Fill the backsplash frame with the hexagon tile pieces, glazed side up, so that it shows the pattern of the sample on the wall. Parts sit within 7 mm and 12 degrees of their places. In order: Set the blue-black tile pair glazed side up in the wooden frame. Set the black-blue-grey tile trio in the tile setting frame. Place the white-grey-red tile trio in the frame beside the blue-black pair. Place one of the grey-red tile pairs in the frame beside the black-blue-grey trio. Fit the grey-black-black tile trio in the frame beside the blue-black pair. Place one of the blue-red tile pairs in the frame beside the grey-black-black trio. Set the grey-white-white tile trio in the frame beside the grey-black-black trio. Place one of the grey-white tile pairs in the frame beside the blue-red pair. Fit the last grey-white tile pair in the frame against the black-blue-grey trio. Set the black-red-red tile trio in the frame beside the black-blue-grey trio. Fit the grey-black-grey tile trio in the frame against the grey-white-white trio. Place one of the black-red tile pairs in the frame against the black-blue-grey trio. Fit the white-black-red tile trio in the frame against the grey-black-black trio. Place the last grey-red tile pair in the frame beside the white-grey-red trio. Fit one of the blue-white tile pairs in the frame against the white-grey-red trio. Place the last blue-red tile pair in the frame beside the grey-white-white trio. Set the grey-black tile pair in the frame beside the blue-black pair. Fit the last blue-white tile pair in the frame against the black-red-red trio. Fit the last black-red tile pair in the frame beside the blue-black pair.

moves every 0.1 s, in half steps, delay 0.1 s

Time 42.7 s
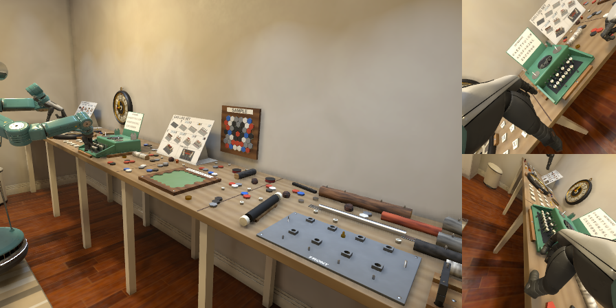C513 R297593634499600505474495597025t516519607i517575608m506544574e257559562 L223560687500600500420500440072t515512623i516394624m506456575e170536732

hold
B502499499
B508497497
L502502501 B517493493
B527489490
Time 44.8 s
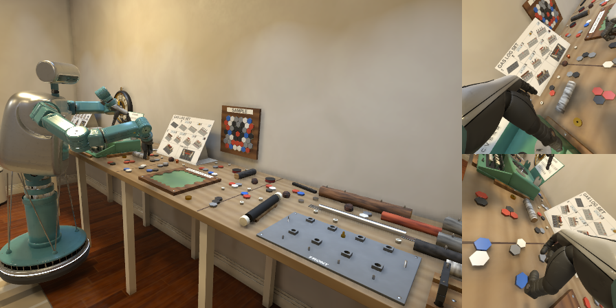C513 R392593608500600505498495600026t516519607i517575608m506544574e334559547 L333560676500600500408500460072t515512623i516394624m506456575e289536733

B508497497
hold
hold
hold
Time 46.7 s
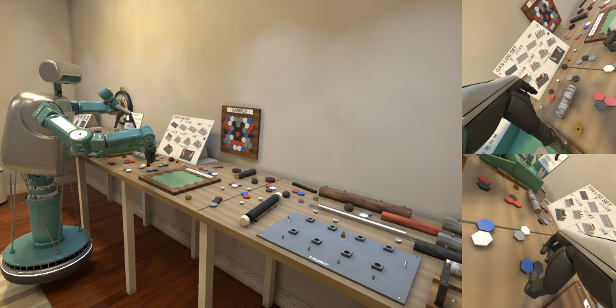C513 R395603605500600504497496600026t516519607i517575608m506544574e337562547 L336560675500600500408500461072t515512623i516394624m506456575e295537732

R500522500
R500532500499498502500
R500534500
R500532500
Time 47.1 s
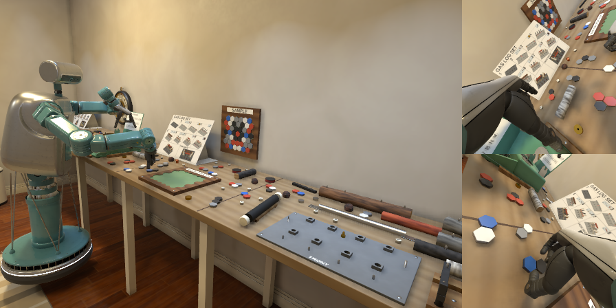C513 R395607605500600504496496600026t516519607i517575608m506544574e337564548 L336560675500600500408500461072t515512623i516394624m506456575e295537732

R500526500
R500516500
R500510500
hold
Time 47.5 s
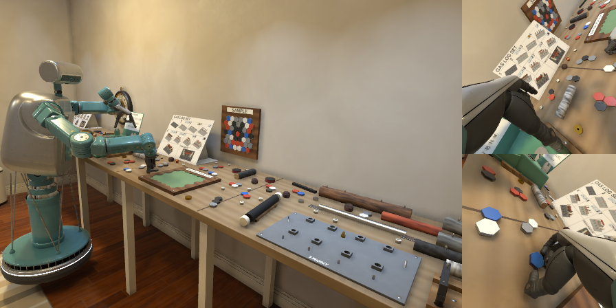C513 R395612605499600504496496600026t516519607i517575608m506544574e336566549 L336560675500600500408500461072t515512623i516394624m506456575e295537732

R500506500
hold
Rt500499500
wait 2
R500502500
R500498500t500501501i500497500
Rt500504501i500495500
R500496500t501504500
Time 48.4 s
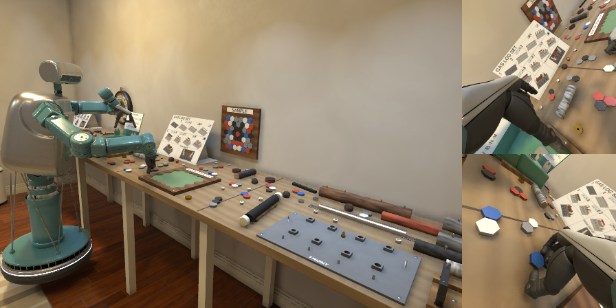C513 R395612605500600504496496600025t516519606i517575608m506544574e337566549 L336560675500600500408500461072t515512623i516394624m506456575e295537732

Ri501495500
Rt501502500i501495500
Ri501495500
Rt500503500i500495500
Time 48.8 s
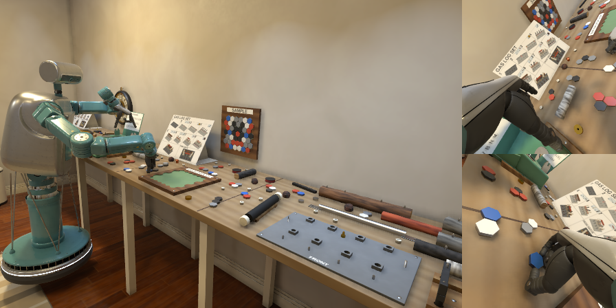C513 R395612605499600504496496600018t517523606i517568608m506544574e337566549 L336560675500600500408500461072t515512623i516394624m506456575e295537732

Rt500501499i500498499
Rt500506498i501495497m500500497
Rt501510496i502491495
Rm500500497
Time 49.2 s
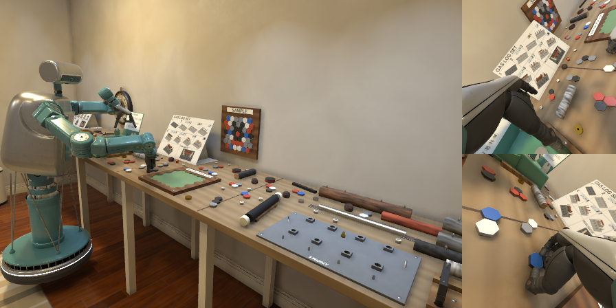C513 R395612605499600504496496600016t517524606i518566608m506544572e337566549 L336560675500600500408500461072t515512623i516394624m506456575e295536732

Rt501511496i502488495m500500497
R500498500m500500497
R500496500m500500497
R500488500m500500497
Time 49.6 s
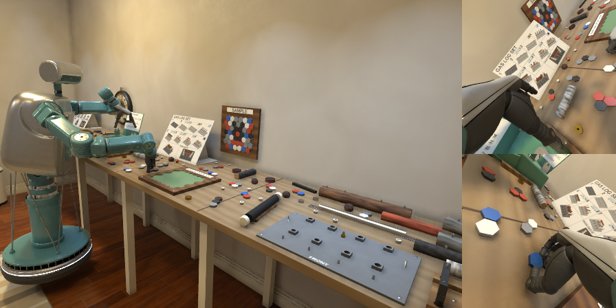C513 R395611605499600504496496600016t518525607i518567608m506544569e337566549 L336560675500600500408500461072t515512623i516394624m506456575e295537732

R500476500
R501454498500502500500m500500497
R507436494500506500500
R521438485500522500500m500500497
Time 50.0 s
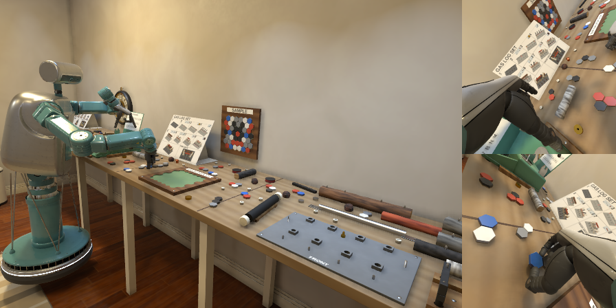C513 R395604605500600504497496600015t518525607i518567608m506544565e337564548 L336560675500600500408500461072t515512623i516394624m506456575e295537732

R537454472500542500500
R559476455500566500500m500501498e488478470
R577492442500586500500
R587500434501598498500
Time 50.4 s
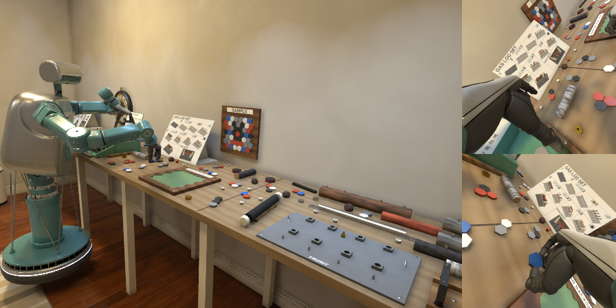C513 R405596598501600503533497594016t518525607i518567608m506544563e336559544 L336560675500600500408500461072t515512623i516394624m506456575e295537732

R590500432501600498500
R580504439501590498500
R568510450499576497500
R546526465499554497500
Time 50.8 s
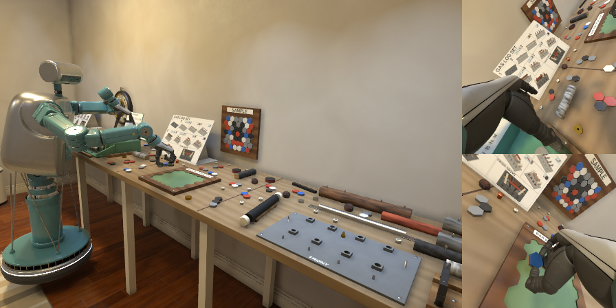C513 R423596584503600503585496552016t518525607i518567608m506545562e336557542 L336560675500600500408500461072t515512623i516394624m506456575e295537732

R527538481499532497500
R510538491498514499500
R503526497
hold
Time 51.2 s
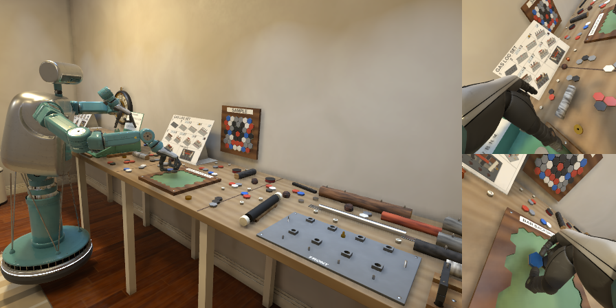C513 R428603580504600502594496534016t518525607i518567608m506545562e337559544 L336560675500600500408500461072t515512623i516394624m506456575e295537732

hold
hold
R500500500
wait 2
R497504501502500501500 L505500504501498498500t500495501i500505501e496490505
R497508501 L512500513502496494500t500489502i500511502e493486512
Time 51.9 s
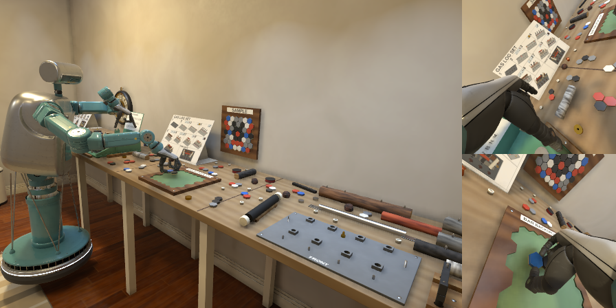C513 R428604580504600501594496534016t518525607i518567608m506545562e337560545 L336560675500600500408500461072t515512623i516394624m506456575e295537732

R497510501504502501500 L530500533502492494500t500489501i500512501e484472524
R498512499 L549500554502486494500t500489500i500513495e476458533
R500510500 L571498580500480496500t500490494i500511490e470452538
R500512500 L585500599497478497500t500489488i500512483e474472533
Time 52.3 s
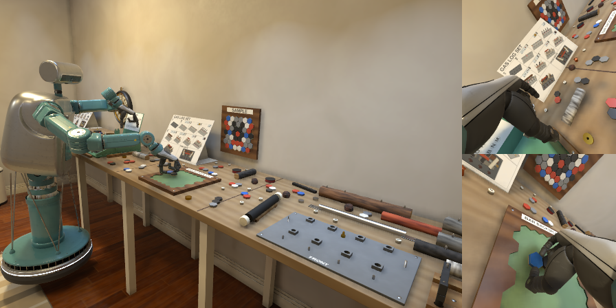C513 R427606581503600503594496533016t518525607i518567608m506545562e336560544 L343560682503600502411504455052t515500625i516410625m506456575e292531736

R500510500 L593500613497478497500t500489483i500510487
R500506500t500508497i501491497 L590500620497478497500t500491487i500503493
R500504500t500503499i500497499 L583500626497482497500t500495493i500502498
Rt500499500i500501500 L578500628497486497500t499501500i500502499
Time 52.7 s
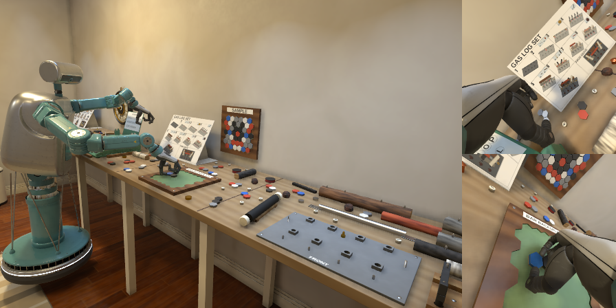C513 R427608581503600503594496533016t518525607i518567608m506545562e336561545 L363560708505600500420504440030t516484608i516423608m506456575e288529743

R500502500t500498500 L567500634t500497500i501506498m500500498
Rt500497500i500502500 L552502639498502495500t500498499i500501500m500500499e486504520
Rt500497500i500502500 L530502646498514495500t501493498i500503500m500500498e469506535
R500498500t500496500i500504500 L505500649496526494500t501500499i500498501m500500501e458512546
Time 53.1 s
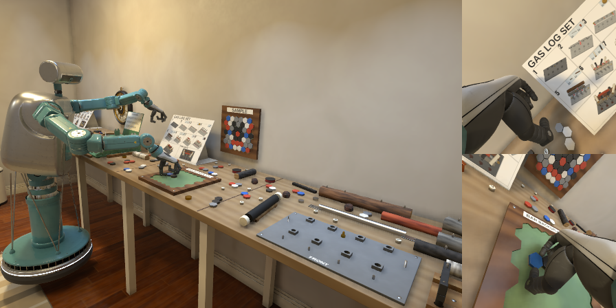C513 R427608581503600503594496533019t518523607i517568608m506545562e336561545 L376560733506600498422504437026t516482607i517427607m506456573e286529745

R500490500t499498500m500499504 L471502641495540496500e439518560
R497478501t499500499i499503499m500499506 L439502631495554496500t500502500
R493452508500498500500m500500506 L408502612495566496500
R486426520498494499500m500500506 L390500592497572497500
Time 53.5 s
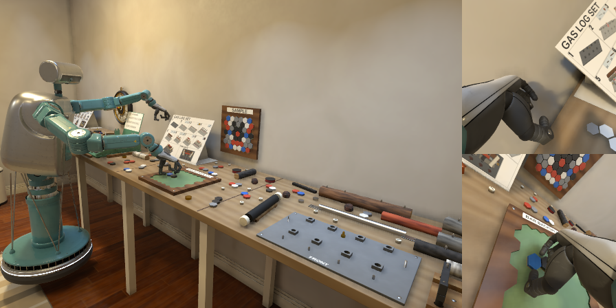C513 R427606581503600503594496533023t517520607i517572608m506544566e336561544 L371561763507599492408504461026t516481606i517425608m506456574e274533756

R465414544498486499500m500500506 L381512571496574499500
R447408567498480499500e498468484 L384530553496570500500
R428408589498474499500 L404556535497556501500
R415406606498468499500m500500501 L429576521499542502500
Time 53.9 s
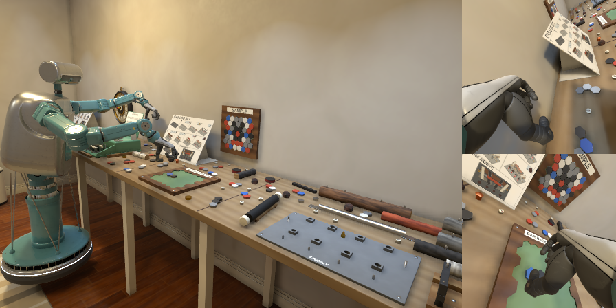C513 R420589590504600502591495541023t517521606i516573607m506544573e336555541 L346563779504599486401506511026t516482606i517425608m506456574e258538766

R409410614499466502500 L460590508499524502500
R407414618501466503500 L484594502499510502500
R408434616501466503500 L496594500e492532499
R411458609499466502500 L500592500e497530497
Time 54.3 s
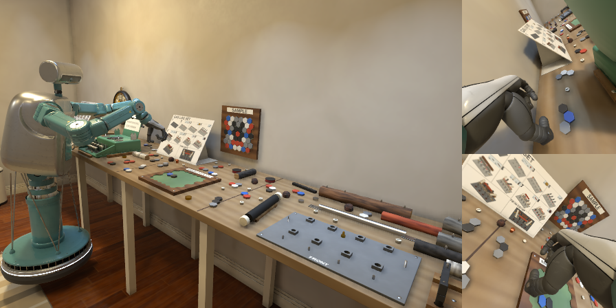C513 R402570613504600502579495561023t517521606i516573607m506544574e339551545 L336581782501599485405505530026t516482606i517425608m506456574e251547767

R426480593500472500500 L501588498e500532496
R443494572502478501500 L501578498
R465500544501486503500 L500552500
R482500523 L498526499
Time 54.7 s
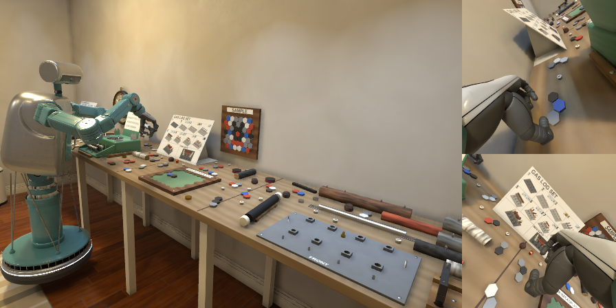C513 R386564632504600503565496576023t517521606i516573607m506544574e344551553 L336599782500599485405505530026t516482606i517425608m506456574e251553766

R493500508502498501500 L500510500
R497500501 L500504500
hold
hold
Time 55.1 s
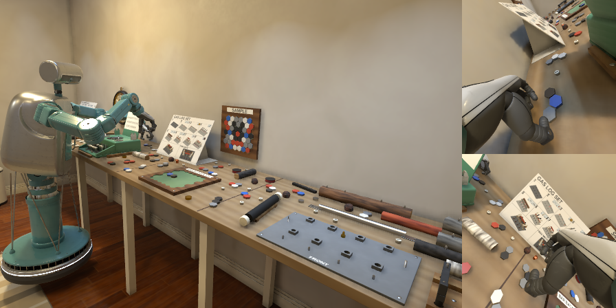C513 R383564635503600503562496578023t517521606i516573607m506544574e344551555 L336603782501599485405505530026t516482606i517425608m506456574e251555766

hold
L498510495
L497522492
L497530492
L498532495500498500500
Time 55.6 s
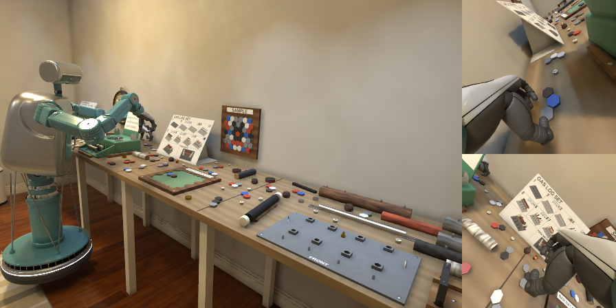C513 R383564635503600504562496578023t517521606i516573607m506544574e344551555 L336605781500599485405505530026t516482606i517425608m506456574e251556766

L499528497
L500522500t500498500i500503500
L502512501t501495500i500505500
L501506498i500505500
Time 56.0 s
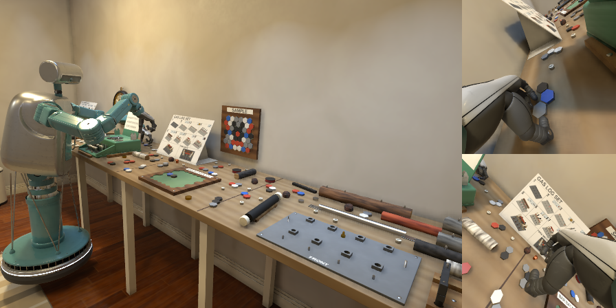C513 R383564635503600504562496578023t517521606i516573607m506544574e344551555 L335611780501599485405505530024t516481606i517427608m506456574e250558765

Li501505500
Li500505500
Lt500499500i501505500
Lt500501500i500501500
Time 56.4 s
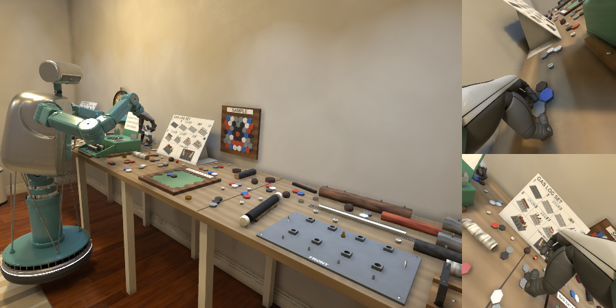C513 R383564635503600504562496578023t517521606i516573607m506544574e344551555 L335612780501599485405505530018t517477606i517432608m506456574e250559765

Lt500497499i501503498m500500499
Lt500492498i501507497m500500497
Lt501490497i502509496
Li501509496m500500497
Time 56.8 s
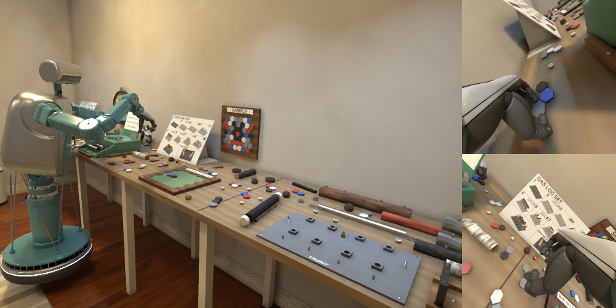C513 R383564635503600504562496578023t517521606i516573607m506544574e344551555 L335612780501599485405505530016t517476606i518433607m506456573e250559765

Lt501489496i502511496m500500497
L500498500m500500497
L500496500m500500497
L500488500m500500497
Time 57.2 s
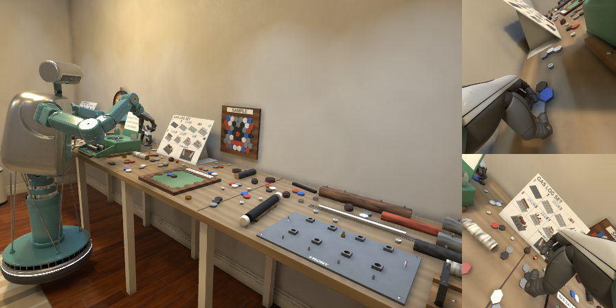C513 R383564635503600504562496578023t517521606i516573607m506544574e344551555 L335612780501599485405505530016t518475607i518433608m506456569e250559765

L499478502
L499452504m500500497
L493426506500498500500
L474412517500492500500
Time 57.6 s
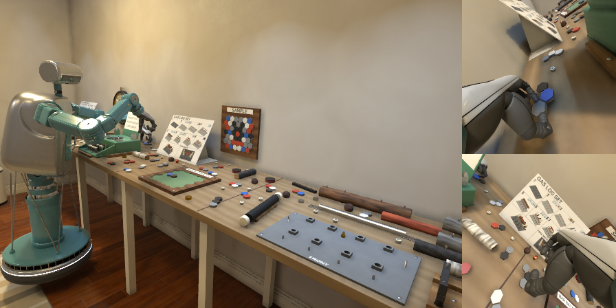C513 R383564635503600504562496578023t517521606i516573607m506544574e344551555 L335606780501599485405505530015t518475607i518433608m506456566e250557766

L451408530500484500500m500499498e442456522
L422406544498470499500e409448524
L397406552498458499500
L379406550500448500500
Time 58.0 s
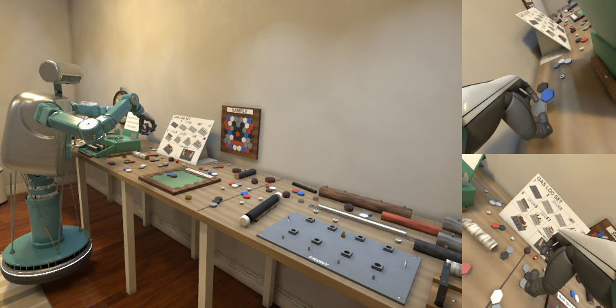C513 R383564635502600504562496578023t517521606i516573607m506544574e344551555 L325587786502599486402505517016t518475607i518433608m506455563e237547770

L371406543499440502500
L366406528497432501500
L364408517498428499500
L363416503500424500500
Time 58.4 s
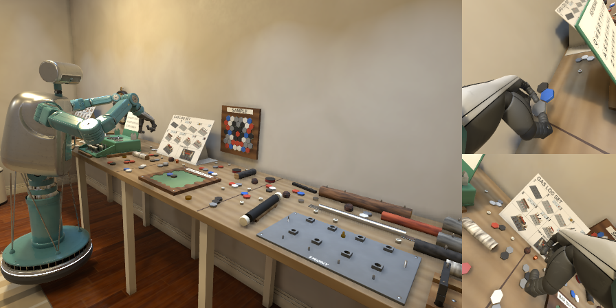C513 R383564635502600504562496578023t517521606i516573607m506544574e344551555 L295565796509599489406505468016t518474607i518433608m506455563e200534765

L366428491499420502500
L371454483497418501500e398466427
L380478478498420499500e412472424
L398494476498432499500e433476430
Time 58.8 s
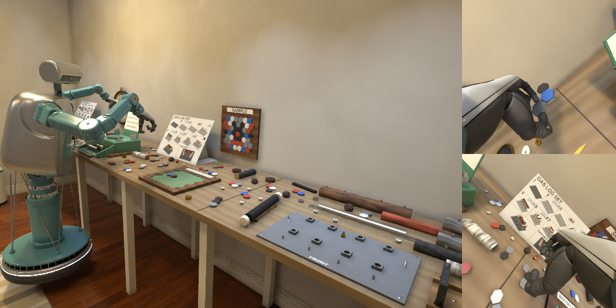C513 R383564635503600504562495578023t517521606i516573607m506544574e344551555 L270552794514599495434505425016t518474607i518433608m506455563e182527754

L423500478497446501500e454484447
L455502484497466501500e476488469
L477500493499482502500
hold
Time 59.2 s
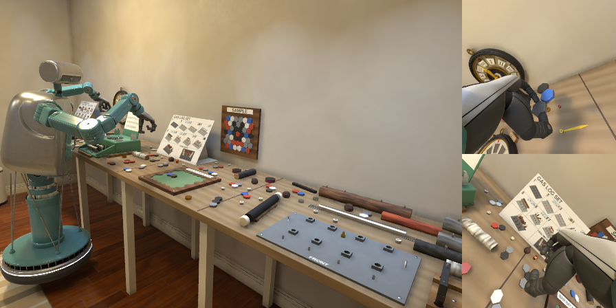C513 R383564635503600504562496578023t517521606i516573607m506544574e344551555 L253552790515599500468505405016t518474607i518433608m506455563e171523742

L498500499
hold
hold
hold
B500498500
